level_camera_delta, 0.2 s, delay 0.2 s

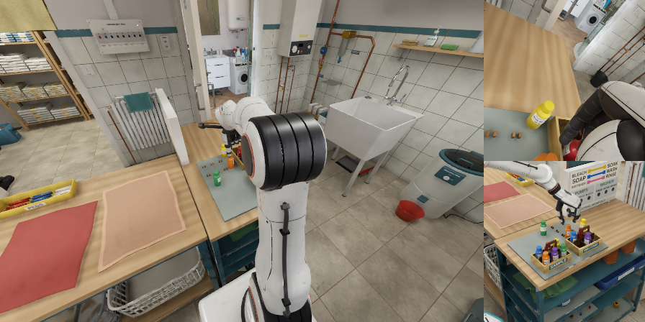R -62 536 710, 0 100 -1, 4 1 100, 22, tips 21 36 176, 22 98 178, 9 62 105, -14 57 94, -31 56 84. Base. Camera 670, 0 65 76, 100 0 0

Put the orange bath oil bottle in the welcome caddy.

R498518501500500500493t500504500i499494500m500501500r500500500l500500500 B500500500
